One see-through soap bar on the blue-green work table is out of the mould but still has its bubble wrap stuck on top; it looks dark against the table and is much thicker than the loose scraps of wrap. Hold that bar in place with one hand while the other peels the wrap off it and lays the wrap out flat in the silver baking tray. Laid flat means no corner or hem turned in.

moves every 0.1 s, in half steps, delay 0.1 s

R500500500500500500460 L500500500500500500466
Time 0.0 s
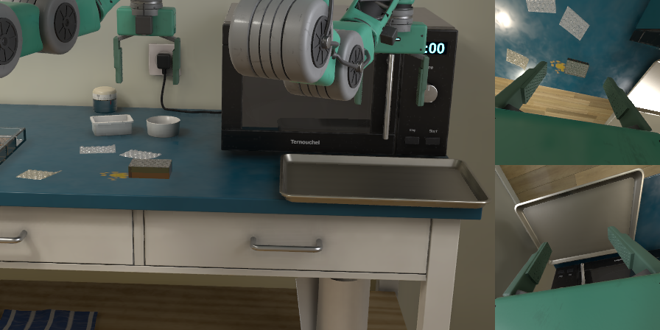C517 R568588627500600500400500503104e529554546 L451588664500600500600500497104e419545577

R496500501500496500460 L499502498500502500500
R487502503500490500460 L497504497502506499500
R470506504500478500500e493512495 L493508495503514497500e498504494
R451510507502466499460 L490512490503524497500e489510480
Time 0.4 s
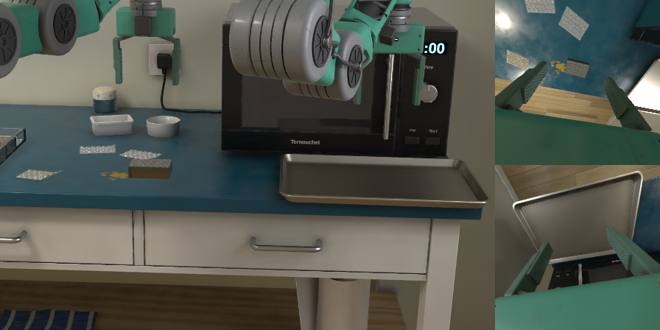C517 R567588628500600500400500500100e529554546 L451588663500600500600500496104e419546576

R431514510502450499460 L483518486505534496500
R415516513502438499460 L482524481505540493500
R405518516503430500460 L482528481506546492500
R400520517503426500460 L482528481506548492500
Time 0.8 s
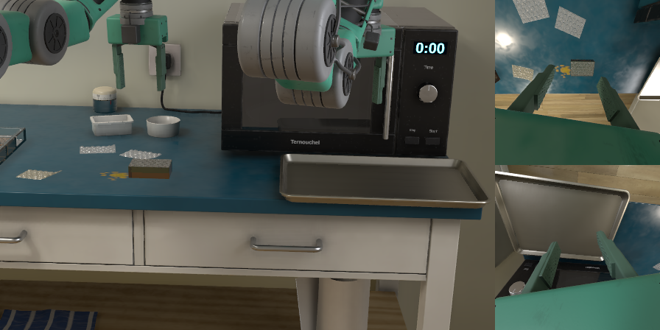C517 R552591630501600501408501462060e526557544 L448592660505600503595496470072e416549572

R399522516500428500460 L481530480506548492500
R397520517502426499500 L482530481506550492500
R399522516503426500500 L485532481508550494500
R399524516503426500500 L486534480509548492500
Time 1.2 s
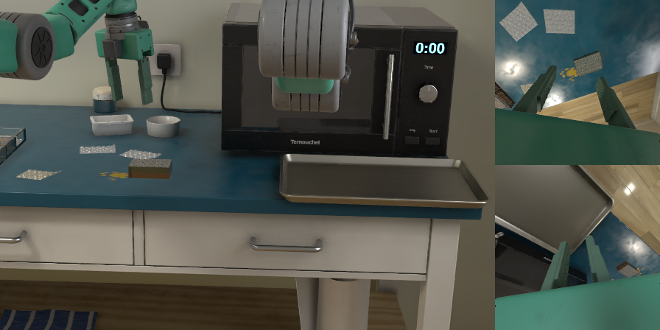C517 R534594633501600502434502425029e523558542 L445597657511599505582494443070e412553565

R399526516503426500500 L489536480508548491500
R400526517503426500500 L489536483506548492500
R400528517503426500500 L492536484506550492500
R402532516503428500500 L494538484508550494500
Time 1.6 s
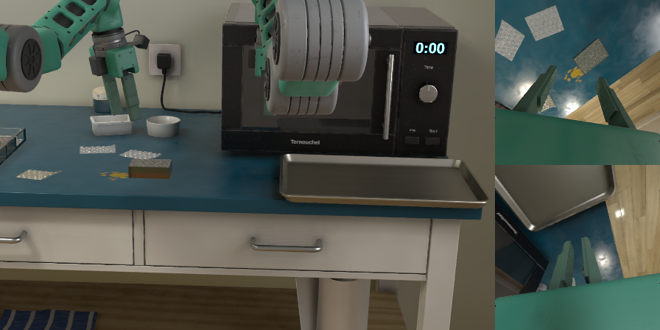C517 R513600637499600504480504402016e521560543 L442604653518598505557494418070e409557559

R403536515503428500500 L496540485506548492500e493504485
R409538515503430500500 L501540489506546492500
R419538515503434500500 L504536492508542494500
R431540513500442500500 L505534493506538495500
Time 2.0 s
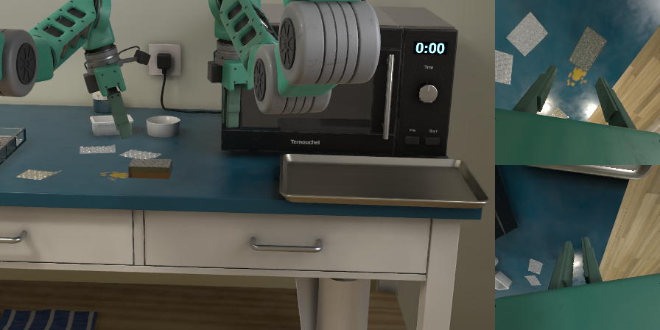C517 R492608641498600504537505407016e518560547 L441613650525597502522497403070e408558556

R448540509500452500500 L506524495505532496500
R464536509503462500500 L504520499503526495500
R480532504503474500500 L504514499502518496500
R491522502501484502500 L503512497502512499500
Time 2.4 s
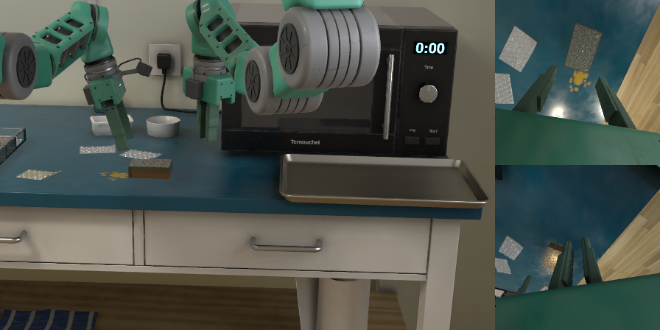C517 R482615642497600504564505424016e515562551 L442618649529596500501499400070e408559556

R498512501501492502500
R501504502500496500500
hold
hold
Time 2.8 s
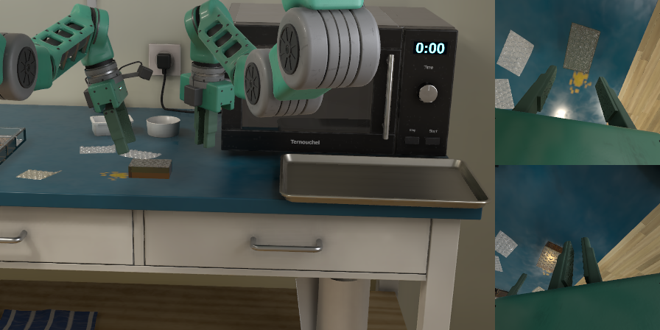C517 R481618643496600504569505428016e515563551 L443619649529596499497500400070e408560557

hold
R494502502 L503512500500500500497
R486504509 L507522502
R474508519 L510534502
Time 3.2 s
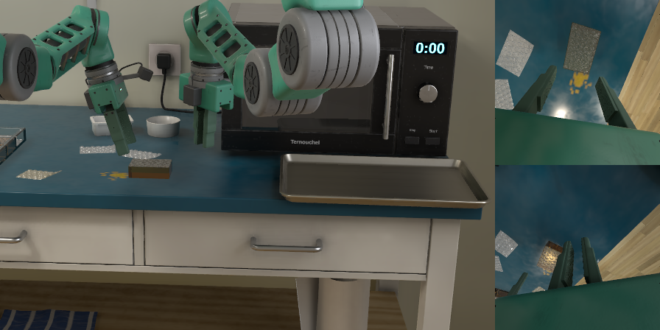C517 R481618643496600504569505427016e514562551 L443620649529596499497500400070e408560557

R465510526 L511538504
R459512532 L510540502500500500497
R459516532 L508536501
R462520529 L507526502
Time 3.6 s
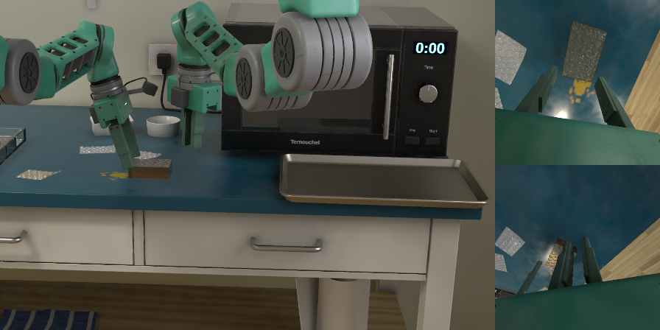C517 R473620648496600504569505427016e511562557 L445628650529596499497500400067e408562558

R466522525 L506516501502500499484
R474522522
R480522517 L502502499500500500500
R486520511
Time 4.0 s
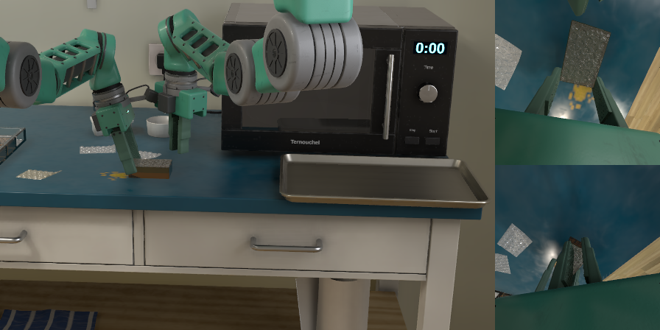C517 R467625653497600504569505427016e507561564 L446631650529596500497500400053e408563558

R491518505
R495512504
R498510501 L499500498500500500496
R500510500
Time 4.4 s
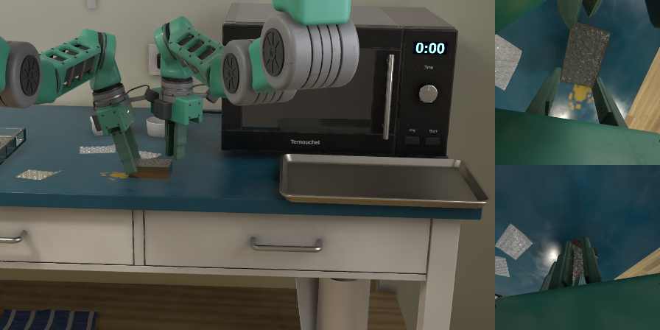C517 R465628655496600504569505427016e506562566 L446631650529596499497500400053e409563558

R500512500 L500502500
hold
hold
hold
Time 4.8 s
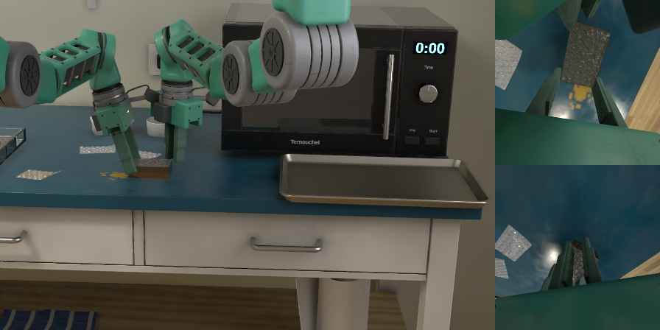C517 R465629655496600504569505428016e506562566 L446631650529596499497500400053e409563558

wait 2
R498504501
R495504504
R492504506
R491504508
R494504508497500497500
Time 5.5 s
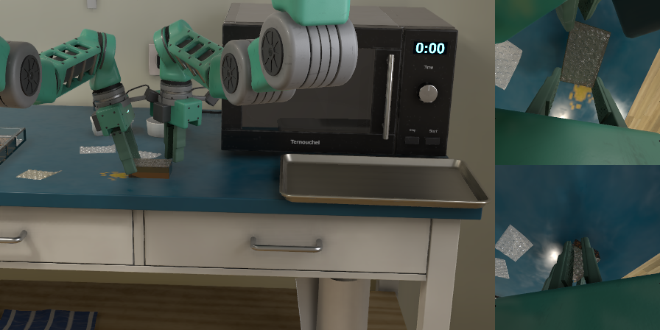C517 R465630655496600504569505427015e506562567 L446631650529596500497500400053e409563558

R498506507495500494492
R503506503496500495492
R504508499497500497492
R505508496 L500502497
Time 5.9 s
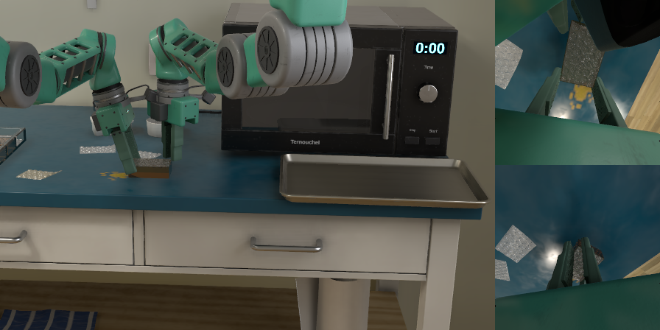C517 R464630657498600502569502427016e504560570 L446631650529596500498500400053e409563558

hold
R500506497500500500495
hold
hold
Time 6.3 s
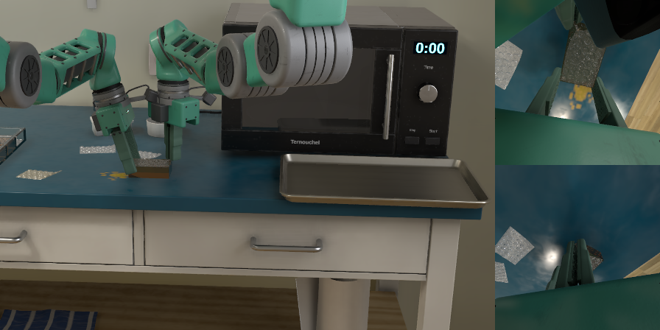C517 R464630657499600501569501427002e504560570 L446631650529596500497500400053e409563558

hold
hold
R502498499501504502500
R502490499503508503500
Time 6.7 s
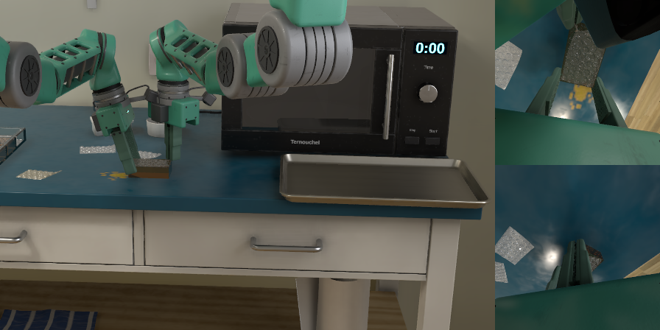C517 R464630657499600501569501427001e504560570 L446631650529596500497500400053e409563558

R500480500505514503500
R498472501508518506500
R494468499512522508500
R493466498513524510500
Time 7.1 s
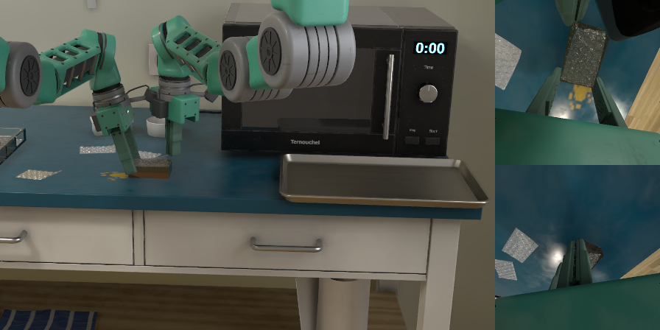C517 R464628656497600503564504423001e505561567 L446631650529596499497500400053e409563558

R489464496512520508500
R492462496511516507500
R499464496507512505500
R507466496501510502500
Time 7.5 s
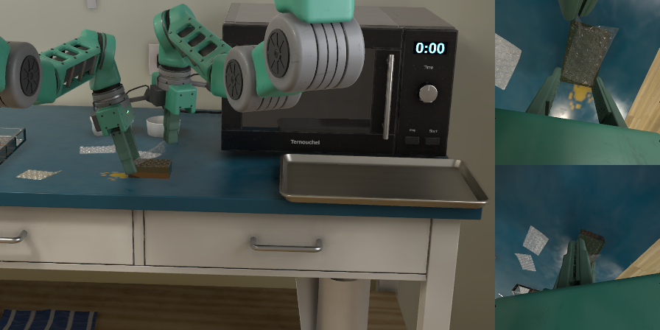C517 R463621656492599513551515415001e508563561 L446631650529596499497500400053e408563558

R522468498500512500500
R536472499499514498500
R551486496496516498500
R560492497495516497500
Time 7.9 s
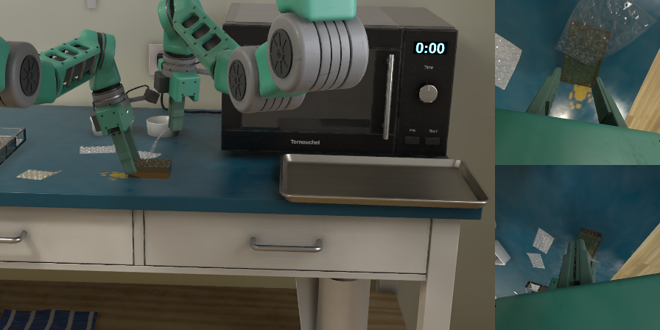C517 R465614655492598516543518412001e509563560 L446631650529596499497500400053e408563558

R567500494495516497500
R573500491495516497500e520498486
R578500488493518498500e522496482 Le500498500
R583500484493520498500e522496482 Le500502500
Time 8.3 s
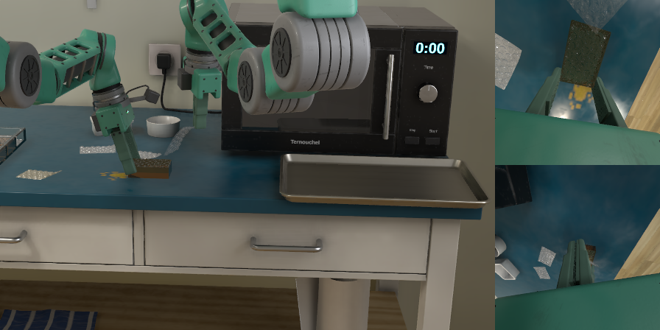C517 R480612654496599513532513406001e513563557 L446631650529596499497500400053e409563558

R586502481493520498500
R589502479493520498500
R592502476493520498500
R598502474493520498500
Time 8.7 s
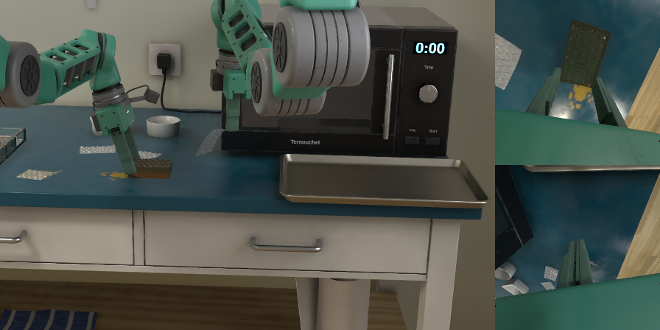C517 R497612650498600509519509402001e517563553 L446631650529596499497500400053e409563558

R599502473492518499500
R601500474492516499500
R602502473493516498500
R605502476494514499500
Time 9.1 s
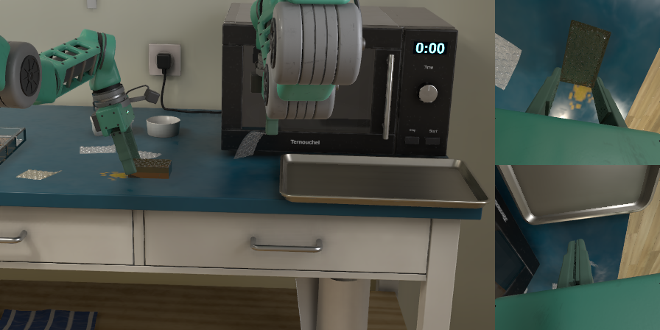C517 R517613645499600504506504400001e521563549 L446631650529596499497500400053e408563558

R604504479496510498500
R604504484496508498500
R600512490
R597520495
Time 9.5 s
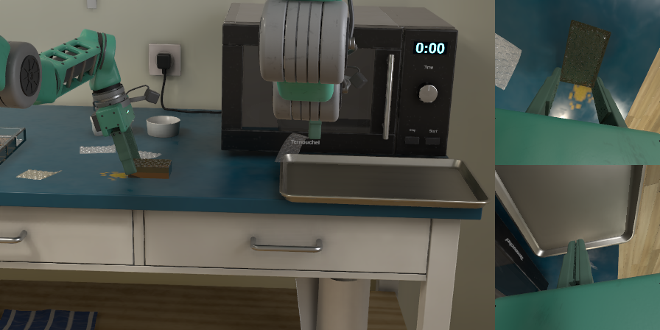C517 R535613641500600501499501400001e524563547 L446631650529596499497500400053e409563558

R587534498
R574546499
R554550500
R540550498
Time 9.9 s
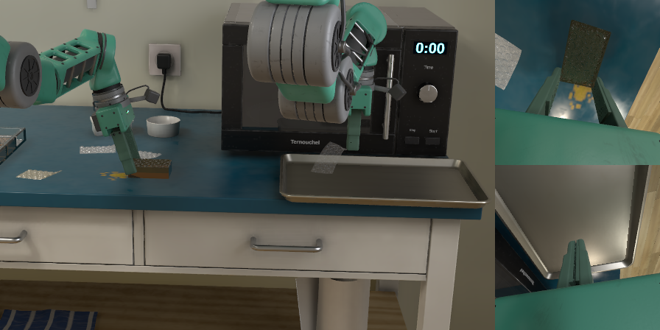C517 R555619639500600500498500400001e527564550 L446631650529596499497500400053e408563558

R528548500
R521546501
R511538501
R507530499
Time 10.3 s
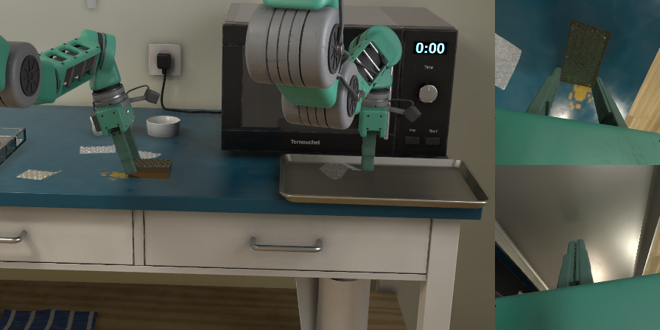C517 R562629639500600500498500400001e529567551 L446631650529596499497500400053e409563558

R504522499
R503516500500500500513
hold
Re500488497
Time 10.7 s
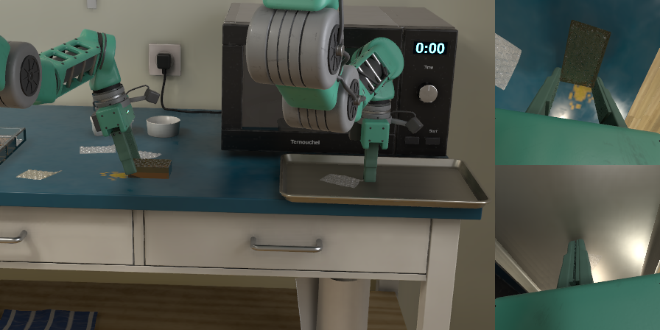C517 R563634639500600500498500400001e529568551 L446631650529596499497500400053e409563558

hold
hold
hold
hold
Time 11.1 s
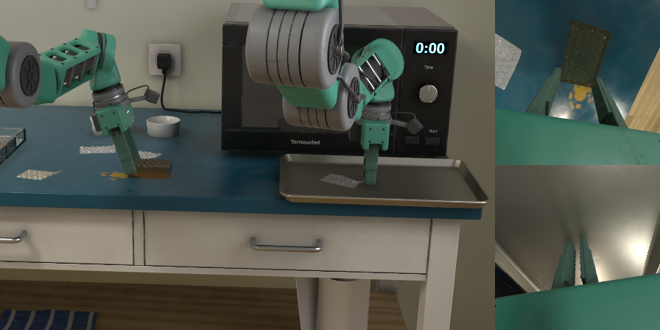C517 R563635639500600500498500400014e529567551 L446631650529596499497500400053e409563558

hold
R500498500
hold
R500496500
hold
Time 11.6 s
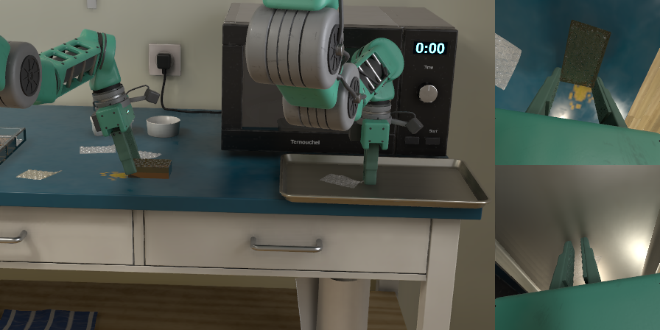C517 R563634639500600500498500400014e529567551 L446631650529596499497500400053e409563558

hold
hold
R500494500 L500500500500500500515
R499486498 L500498500
R493480498
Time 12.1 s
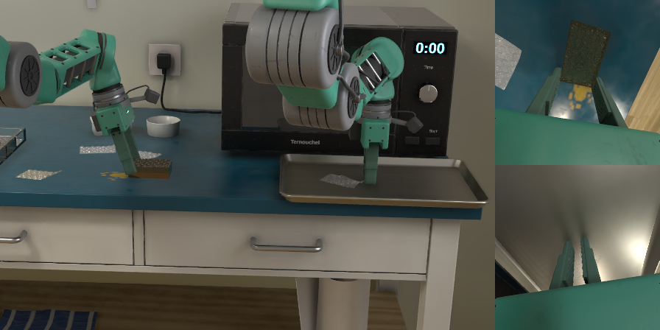C517 R563634639500600500498500400014e529567551 L446631650529596499497500400053e409563558

R483482496
R473490496
R466500494
R472512494
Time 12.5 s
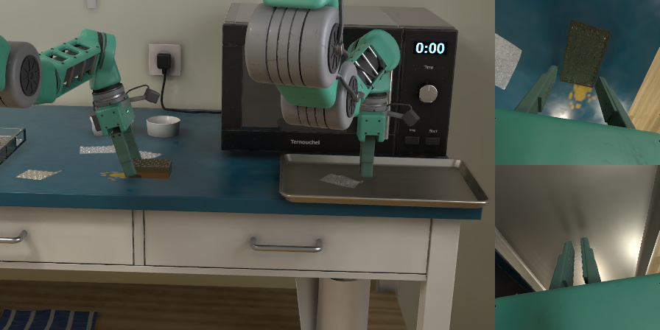C517 R561630639500600500498500400014e528566550 L446631650529596499497500400068e409563558

R483516496
R493518498
R497516500
hold
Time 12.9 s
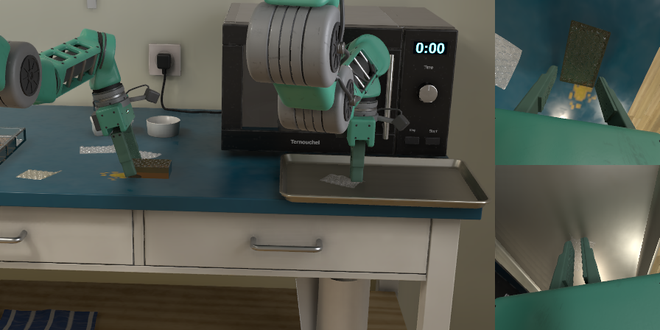C517 R556633638500600500498500400014e527567548 L446631650529596499497500400068e409563558

hold
hold
R503494500 L497494500
R506486501500500500540 L496486501
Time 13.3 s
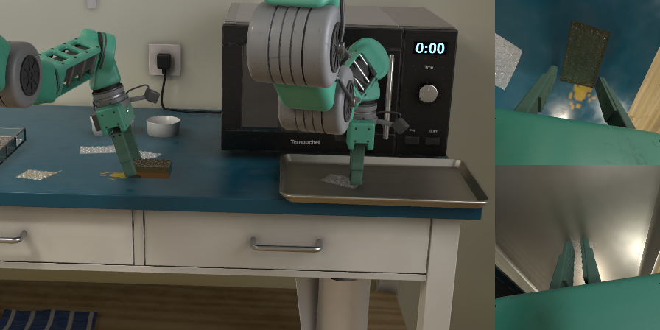C517 R556634638500600500498500400014e527568548 L446631650529596499497500400068e409563558

R514470499500500500540 L493474501
R523456499500500500540 L490464500500500500536
R533440499500500500540 L487456500
R538432499500500500540e505492506 L484454500e497480500
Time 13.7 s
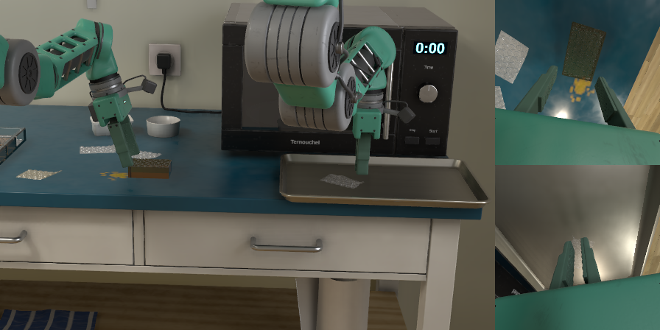C517 R559629638500600500498500400014e528566548 L445626650529596500497500400068e408562557

R541430500500500500540 L486454501
R543432501500500500540 L487458500
R537440501500500500540 L492468499
R530448499500500500540 L493472501
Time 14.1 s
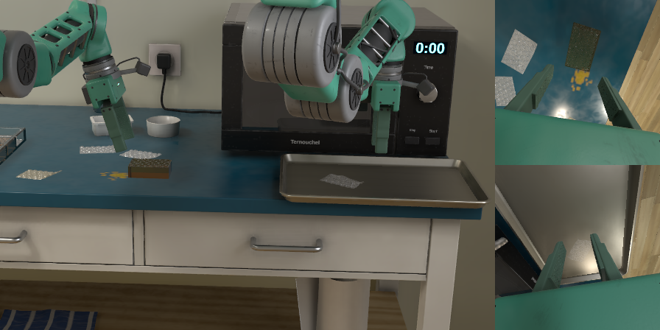C517 R568613638500600501498501400049e530564551 L442616650529596500497500400085e407559557

R522462498498500501540 L494484499
R516470500500500500540 L496490501
R510482500499500498533
R506490501 L499498498
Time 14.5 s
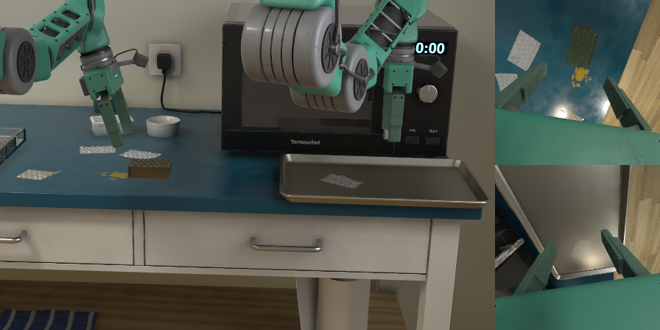C517 R572606638500600501498501400085e532560553 L441613650529596500497500400104e407558557

R503496500
hold
hold
hold
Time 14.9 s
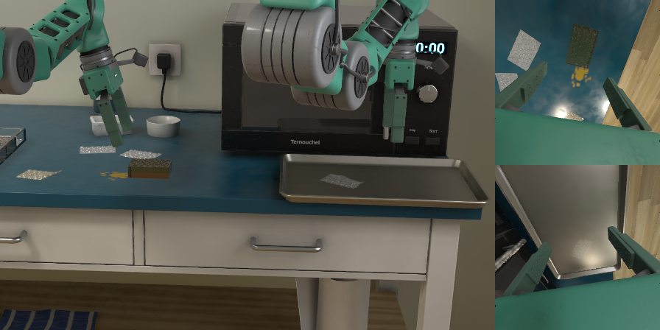C517 R573605638500600500498500400104e532560554 L441613650529596499497500400104e407558557

hold
hold
hold
hold
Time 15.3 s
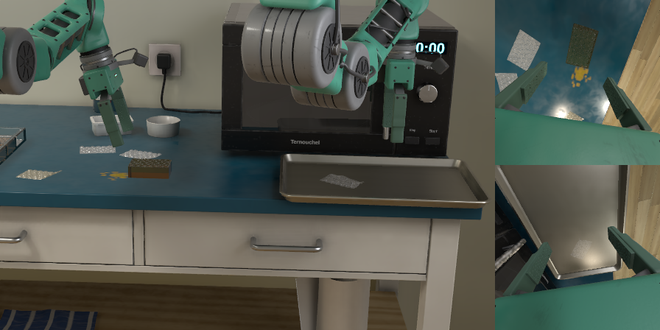C517 R573605637500600500498500400104e532560554 L441613650529596499497500400104e407558557

hold
hold
hold
hold
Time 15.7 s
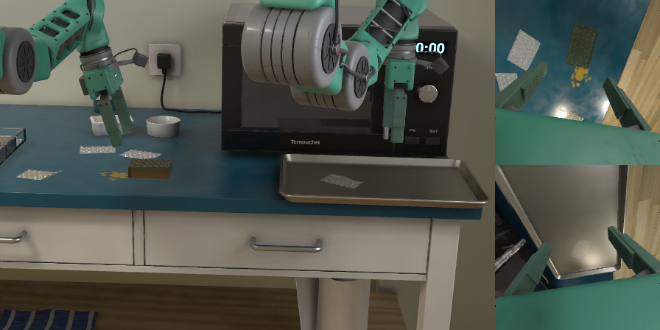C517 R572605637500600500498500400104e532560554 L441613650529596499497500400104e407558557

done
